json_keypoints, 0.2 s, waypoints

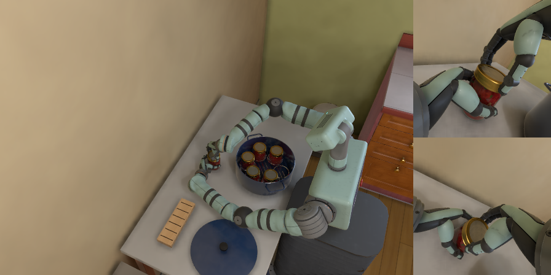R 611 -32 931, 1 1 -100, 86 -51 0, 57, tips 14 3 105, 19 72 105, 3 73 105. L 605 -36 881, -47 -81 -35, -86 50 0, 59, tips 11 -4 104, 18 -76 106, 3 -77 105. Base. Camera 105 937 2345, 32 -57 -76, -90 -44 -4
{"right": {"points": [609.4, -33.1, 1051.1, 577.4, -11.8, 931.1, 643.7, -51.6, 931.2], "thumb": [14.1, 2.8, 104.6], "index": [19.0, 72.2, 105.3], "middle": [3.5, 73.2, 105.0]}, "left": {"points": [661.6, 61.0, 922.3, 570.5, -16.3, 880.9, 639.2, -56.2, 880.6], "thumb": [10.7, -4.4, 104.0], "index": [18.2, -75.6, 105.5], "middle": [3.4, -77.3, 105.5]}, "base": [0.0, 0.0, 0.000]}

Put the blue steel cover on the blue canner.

{"right": {"points": [609.3, -33.4, 1051.0, 584.9, -16.2, 931.0, 635.6, -48.1, 931.0], "thumb": [25.1, 32.8, 100.6], "index": [16.1, 53.9, 103.4], "middle": [2.5, 64.2, 104.0]}, "left": {"points": [670.4, 79.0, 923.1, 580.1, 0.2, 881.6, 651.8, -39.4, 881.7], "thumb": [11.5, -4.2, 104.1], "index": [18.2, -77.6, 105.5], "middle": [3.4, -79.3, 105.5]}, "base": [0.0, 0.1, 0.000]}
